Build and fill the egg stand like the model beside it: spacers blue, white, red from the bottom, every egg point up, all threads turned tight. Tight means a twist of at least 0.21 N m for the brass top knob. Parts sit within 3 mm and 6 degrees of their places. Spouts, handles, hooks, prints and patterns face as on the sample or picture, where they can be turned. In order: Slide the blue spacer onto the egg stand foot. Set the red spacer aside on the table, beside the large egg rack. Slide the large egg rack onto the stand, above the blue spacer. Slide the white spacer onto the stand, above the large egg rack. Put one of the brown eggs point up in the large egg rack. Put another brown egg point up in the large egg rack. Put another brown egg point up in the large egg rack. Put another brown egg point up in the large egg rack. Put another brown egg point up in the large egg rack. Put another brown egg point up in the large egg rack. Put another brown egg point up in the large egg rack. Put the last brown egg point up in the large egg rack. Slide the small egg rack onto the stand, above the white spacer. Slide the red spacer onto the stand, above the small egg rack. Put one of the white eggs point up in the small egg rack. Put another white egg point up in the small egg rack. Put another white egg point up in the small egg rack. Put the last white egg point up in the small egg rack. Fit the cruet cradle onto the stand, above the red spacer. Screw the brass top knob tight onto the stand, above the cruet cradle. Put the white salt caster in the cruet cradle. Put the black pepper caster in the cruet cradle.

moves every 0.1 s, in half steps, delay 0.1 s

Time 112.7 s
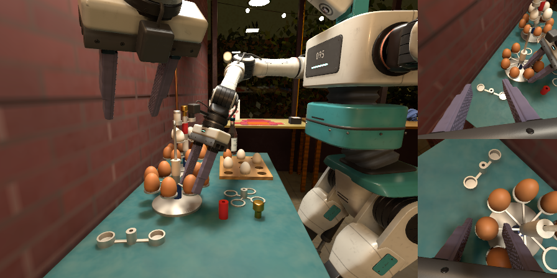C512 R484563391464591478448500585059e531473471 L466506340463571560585500553059e564475298

R500470500
R502450502
R505434509500502498500
R513424531504508496500
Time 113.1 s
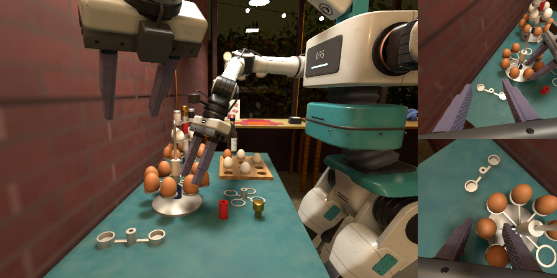C512 R484555391464591478448500585059e531470473 L466506340463571560585500553059e564475298

R528428555505516491500
R539448578505522489500e506446556
R543474596505526487500e509454563
R545494602505528487500e509470567
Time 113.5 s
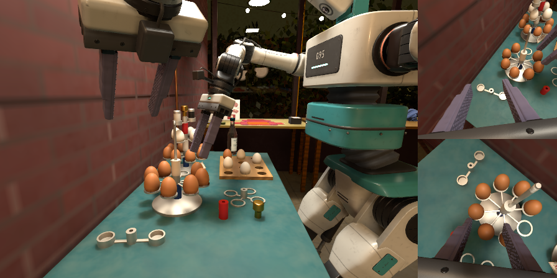C512 R491541405467593485459500591059e532458482 L466506340463571560585500553059e564475298

R546506606505530487500e512480569
R542514606505532487500
R540520606505532489500
R538524606503530490500
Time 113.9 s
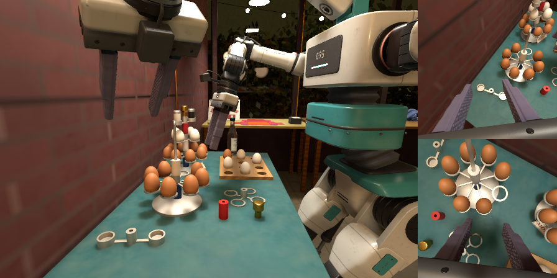C512 R500542427473596494481501598059e535453498 L466506340463571560585500553059e564475298

R538526606501530492500
R536526605501532492500
R532526603501532494500e532504571
R530526603502532496500e538504572
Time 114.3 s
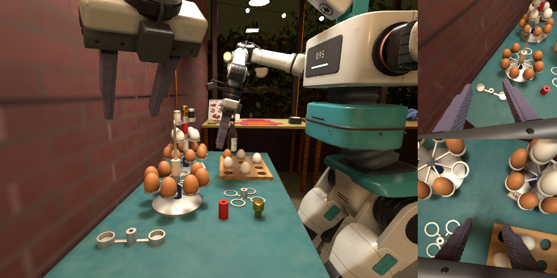C512 R508548451478597500505501600059e541453515 L466506340463571560585500553059e564475298

R530528603502532496500e542510572
R528528604500532496500e548514571
R526528604500532498500e554520570
R524526604502532500500e561538574
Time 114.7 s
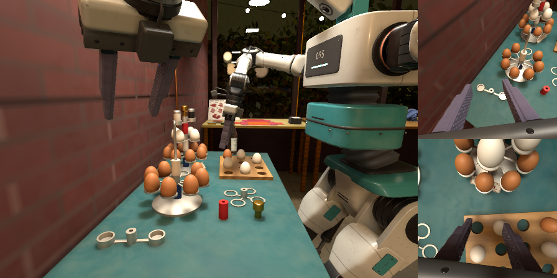C512 R515554474481598505529501596059e550456532 L466506340463571560585500553059e564475298

R522526604502532502500e568554573
R520526606502534502500e574550564
R518526607504534502500e575536556
R513522599504532504500e571538544
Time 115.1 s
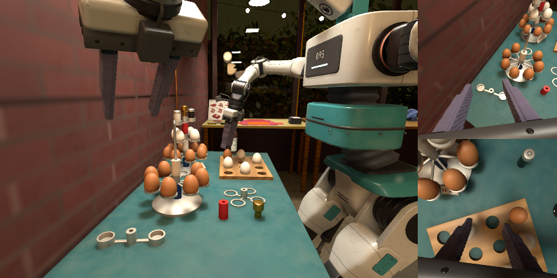C512 R520560497482598510552501585059e566465548 L466506340463571560585500553059e564475298

R512520589505528506500
R507514566504522504500
R502506540504514502500
R502504518
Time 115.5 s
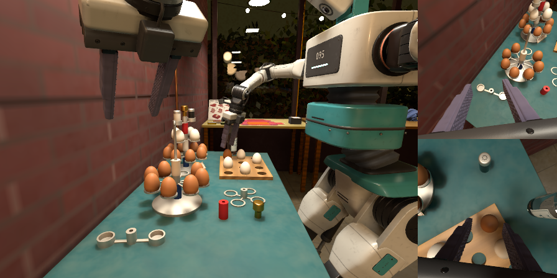C512 R521563514481597517568500574059e580472556 L466506340463571560585500553059e564475298

hold
R500500500
hold
R498502498
R498512498
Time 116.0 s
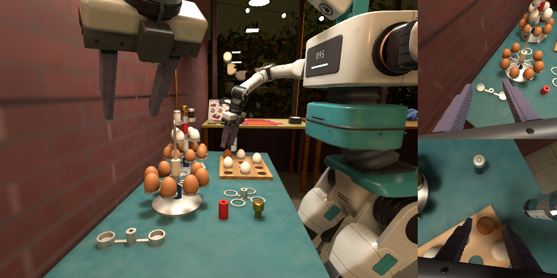C512 R522564515482597518568500573059e581472556 L466506340463571560585500553059e564475298

R500526496
R500546498
R500558498
R500550498
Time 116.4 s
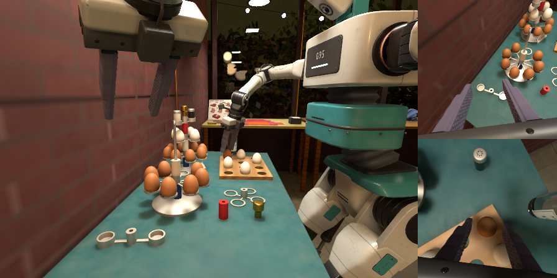C512 R522572515482597518568499573059e578473555 L466506340463571560585500553059e564475298

R500534500e496520496
R500518500e500514500
hold
hold
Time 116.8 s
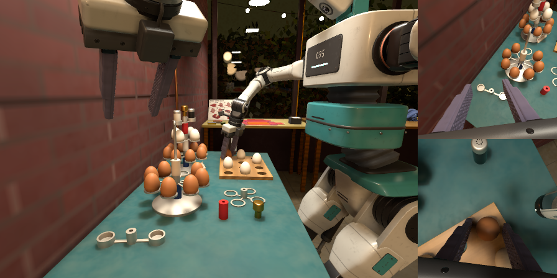C512 R522578515482597518568500573059e576477554 L466506340463571560585500553059e564475298

hold
R502500500500500500481
hold
R500500500
hold
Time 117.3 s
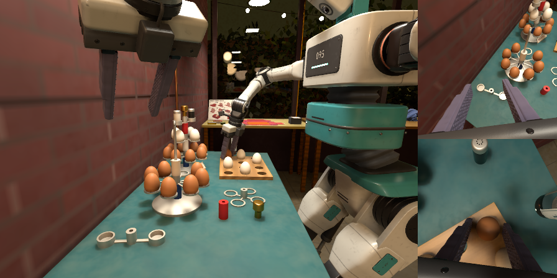C512 R522578515482597518568500573059e576477554 L466506340463571560585500553059e564475298

hold
hold
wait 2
R500488500
R498474496
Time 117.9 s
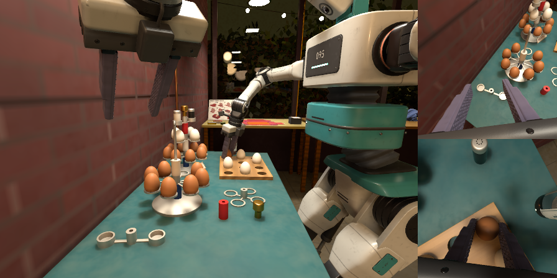C512 R522578515482597518568500573043e576477554 L466506340463571560585500553059e564475298

R492458479500494500500
R485448455500486500500
R477440436500480500500
R470440429500478500500e451476471
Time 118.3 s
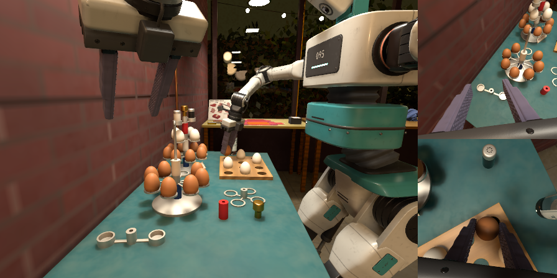C512 R520570510480597516565500576043e575475554 L466506340463571560585500553059e564475298

R467442421500478500500e444474466
R465446419500478500500e441474460
R462452416500478500500e441474456
R458458414500478500500e440478450
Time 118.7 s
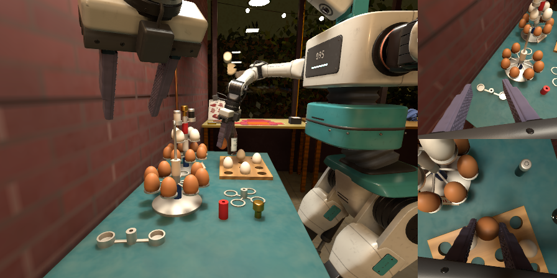C512 R513557493478597513551499586043e563470546 L466506340463571560585500553059e564475298

R458466414500478500500e441480442
R456470412498476502500e447482441
R454474411498476502500e449490435
R452482409498478500500e450494431
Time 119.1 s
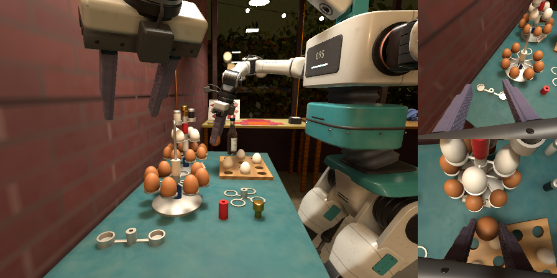C512 R503549474476597509535499594043e550465534 L466506340463571560585500553059e564475298

R452492409498478500500e454498429
R450498411500478502500
R448506413500480502500
R446514413498480502500
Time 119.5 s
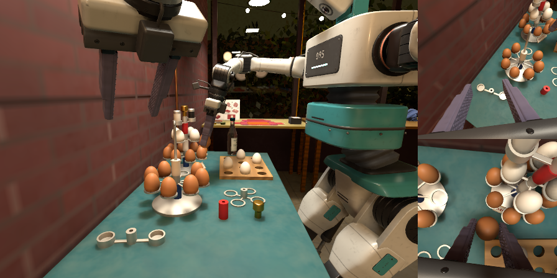C512 R493547454475597505518499598043e539464517 L466506340463571560585500553059e564475298

R446524415498480502500
R447530421500482502500
R452536431500484502500
R458538444498488502500
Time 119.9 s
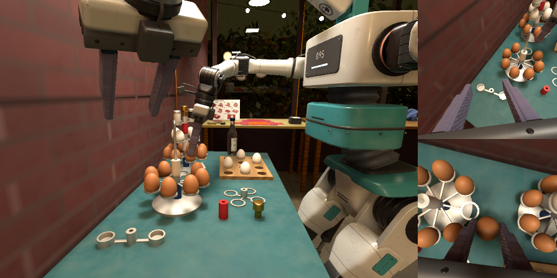C512 R481552435475597502504499600043e532470499 L466506340463571560585500553059e564475298

R472532467498492502500
R486522485
R494512497
hold
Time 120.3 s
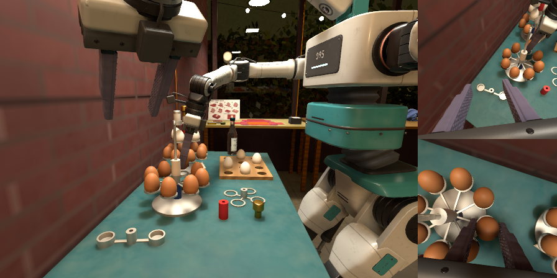C512 R475558426474597499497500600043e531476489 L466506340463571560585500553059e564475298

R500500502500500500500
hold
hold
hold
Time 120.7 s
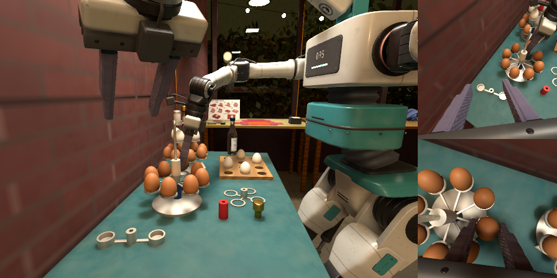C512 R475559426474597499497500600043e531476489 L466506340463571560585500553059e564475298

R500508500
R502516500
R502520500
R500518500
hold
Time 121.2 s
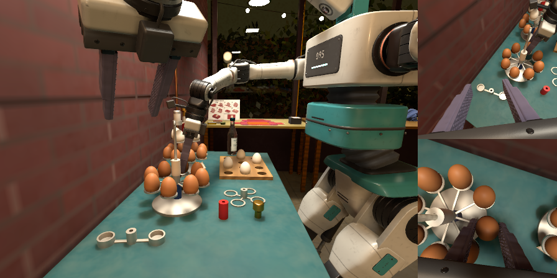C512 R475562426474597499497500600043e531478488 L466506340463571560585500553059e564475298

R500502500
hold
hold
R500500500500500500516
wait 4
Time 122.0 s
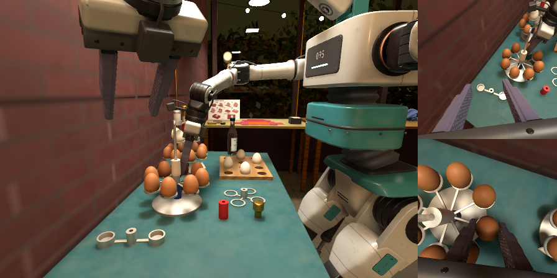C512 R475564426474597499497500600043e531478488 L466506340463571560585500553059e564475298

hold
hold
hold
R500488500
R502472502
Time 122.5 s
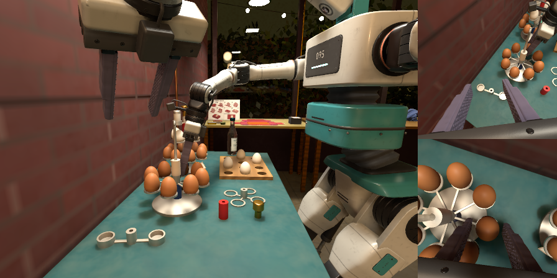C512 R475563426474597499497500600059e531478488 L466506340463571560585500553059e564475298

R504452502500494500500
R510436499500488502500
R540436496499478506500
R570448496499470510500e510452553
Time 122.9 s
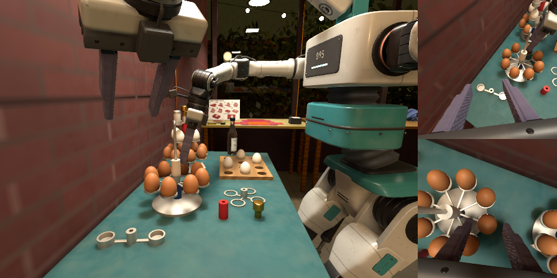C512 R477552426473596497491500600059e531473491 L466506340463571560585500553059e564475298

R590476492499470510500
R599504487499472506500
R600530481498474504500
R598544479498474502500
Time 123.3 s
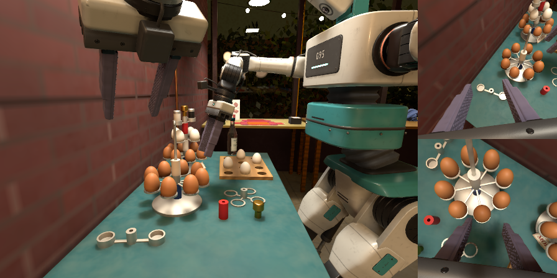C512 R497548424467594489468500595059e533466502 L466506340463571560585500553059e564475298

R594552475500476500500
R588558474500478498500
R578560473500478498500e494532479
R566556477502478498500e493526475
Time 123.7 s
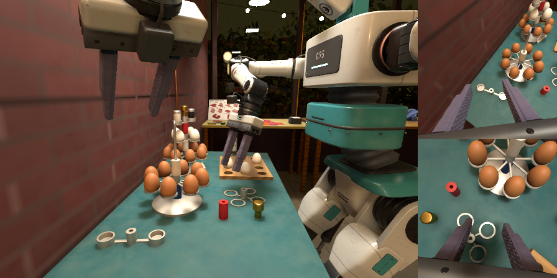C512 R517560418469594483452500588059e533472501 L466506340463571560585500553059e564475298

R544538483502482498500 Le502496498
R525522489500488498500
R509510495
hold
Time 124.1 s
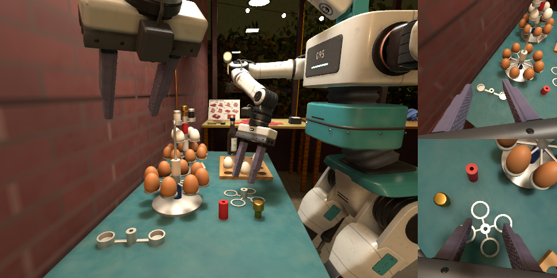C512 R525568415472594480442500581059e532476497 L466506340463571560585500553059e564474298

hold
hold
R500510500500500500484
R500524500
R500542500
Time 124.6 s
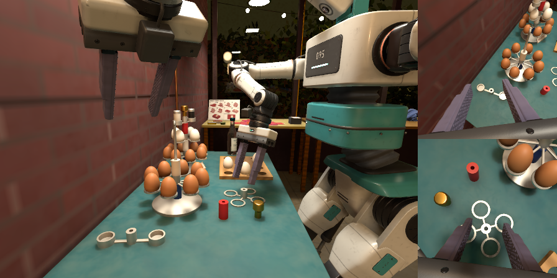C512 R525569415472594480442500581059e532477497 L466506340463571560585500553059e564475298

R500552500
R500544500
R500530500
R500514500
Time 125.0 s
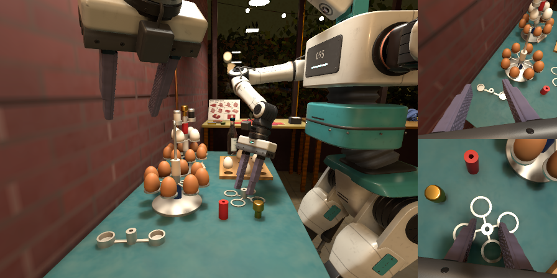C512 R526578415472594480442500581043e532484496 L466506340463571560585500553059e564475298

R500504500
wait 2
R500500500500500500460
R500500500500500500460
R500500500500500500460
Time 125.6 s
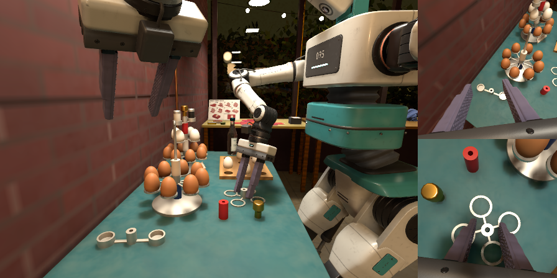C512 R526580415472594480442500581043e532485495 L466506340463571560585500553059e564475298

hold
R500500500500500500469
hold
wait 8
R500488500
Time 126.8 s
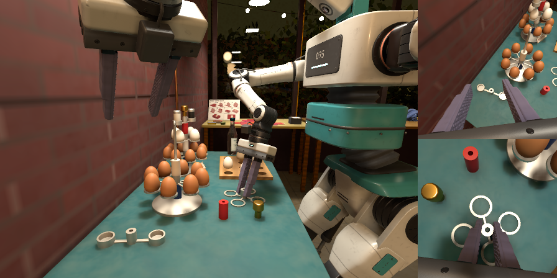C512 R526580415472594480442500581020e532485495 L466506340463571560585500553059e564475298

R498472500
R494446501500498500500e497458508
R490422501500494500500e498438514
R480408500500492500500
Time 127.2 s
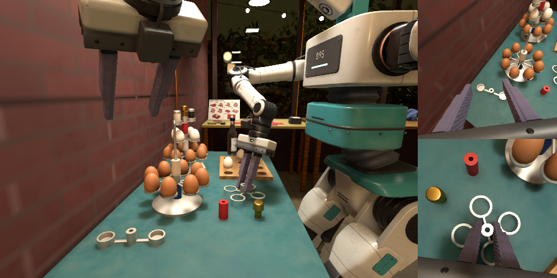C512 R525574415472594480441500581020e532481497 L466506340463571560585500553059e564475298

R472402501500492500500
R464400502500490500500
R460404502500490500500
R456406501500490500500e512446517
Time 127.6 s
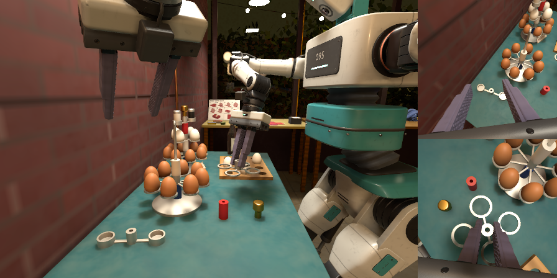C512 R519553415474594478436500577020e533467502 L466506340463571560585500553059e564475298

R450408502500488500500
R446410500500488500500
R443414498500488502500
R439414497500486502500
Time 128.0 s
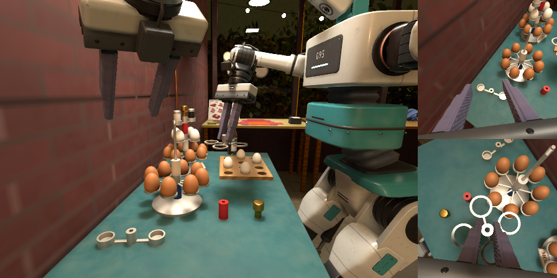C512 R509533416476594476430501571020e536457505 L466506340463571560585500553059e564475298

R433420495500484500500
R427428492500482500500
R422440489500482502500
R420460483500482502500
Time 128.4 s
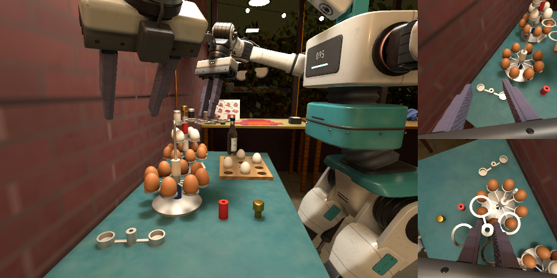C512 R494515415480594473421501562020e536453502 L466506340463571560585500553059e564475298

R423482480500482502500
R444500484500486502500
R467508490500492502500
R485506496
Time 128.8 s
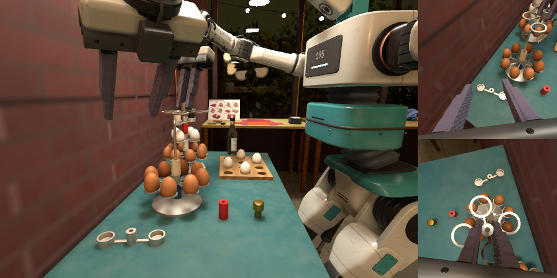C512 R479510411484594471414501551020e533455491 L466506340463571560585500553059e564475298

hold
hold
R491502493
R482504484
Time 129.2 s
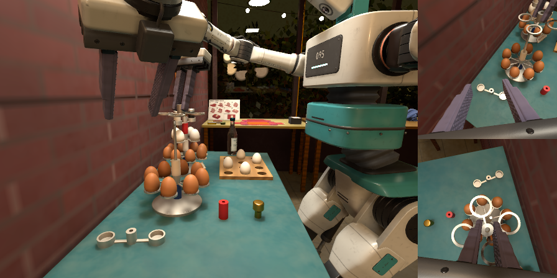C512 R477511410483594471413500550020e533456489 L466506340463571560585500553059e564475298

R479510478
R482514480
R489516489
R496516496498500502500
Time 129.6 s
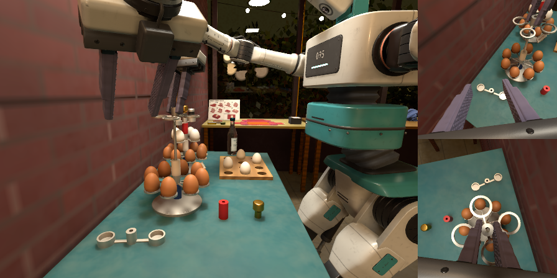C512 R473513406484594471413501550020e532458483 L466506340463571560585500553059e564475298

R500518500
R500520502
R500518500
R500516500
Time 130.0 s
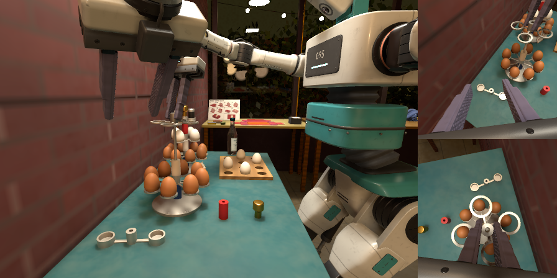C512 R472517406483594470413500550020e532460483 L466506340463571560585500553059e564475298

hold
hold
hold
hold
R500512500
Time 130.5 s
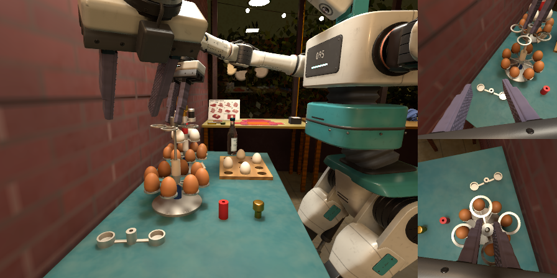C512 R472519406483594470413500550020e532461484 L466506340463571560585500553059e564475298

R500526500
R500538500
R502544500
R502550500
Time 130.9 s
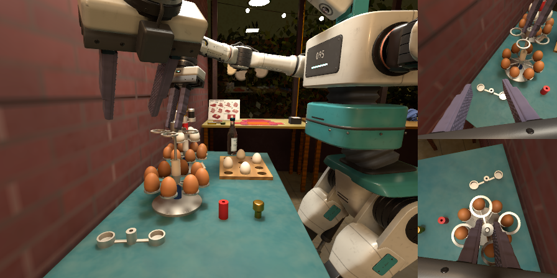C512 R472525406483594470413500550020e531464484 L466506340463571560585500553059e564475298

R500554500
R500560500
R500562500
R500548500
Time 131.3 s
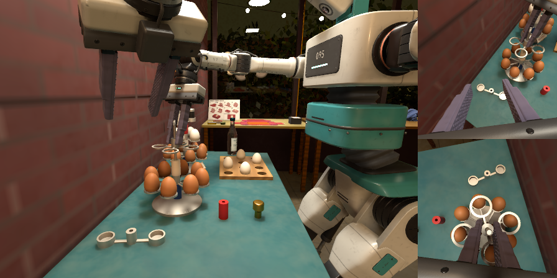C512 R472537406483594470413500550020e531470484 L466506340463571560585500553059e564475298

R500526500
R500510500
hold
hold
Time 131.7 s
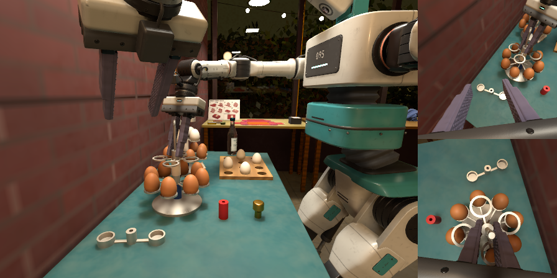C512 R472544406483594470413500550020e530474484 L466506340463571560585500553059e564475298

hold
R502500500500500500526
hold
hold
hold
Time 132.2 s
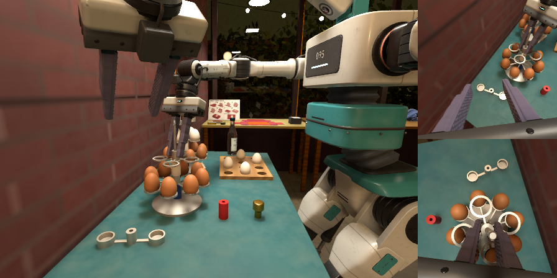C512 R472544406483594470413500550035e530474484 L466506340463571560585500553059e564475298

hold
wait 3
R505492508
R510482519
R522468532
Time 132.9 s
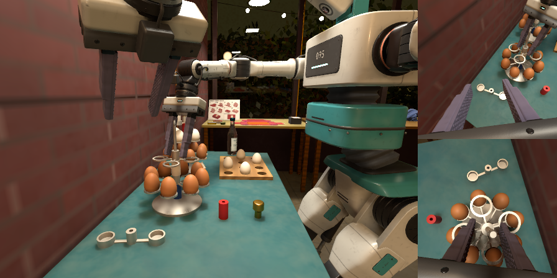C512 R473544406483594470413500550046e531473485 L466506340463571560585500553059e564475298

R536460536
R563464521500498500500e510462555
R588478496
R593504472
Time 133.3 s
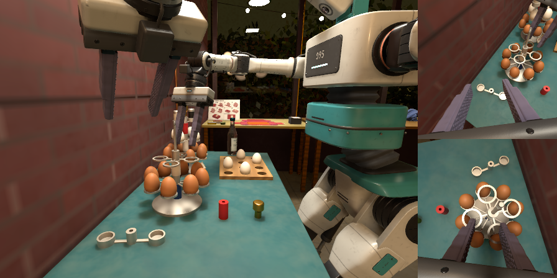C512 R481536412482594470413500550046e532467497 L466506340463571560585500553059e564475298

R585528452500498498500
R574548439
R561562437
R547572436500498498500
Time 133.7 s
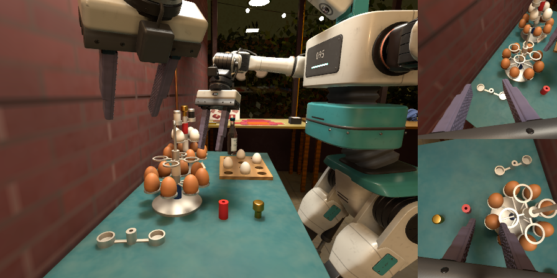C512 R500541403483594470413500549046e532466495 L466506340463571560585500553059e564475298

R534580440
R516582448
R503576457
R497556472500498502500
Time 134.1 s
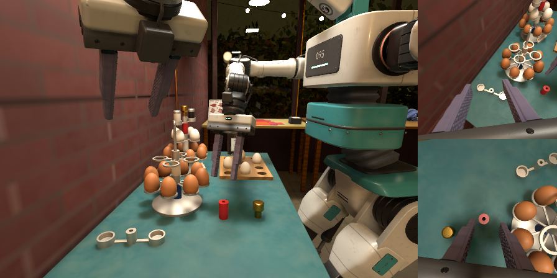C512 R508558390484594470412501548046e530475482 L466506340463571560585500553059e564474298

R494534485
R495516494
hold
hold
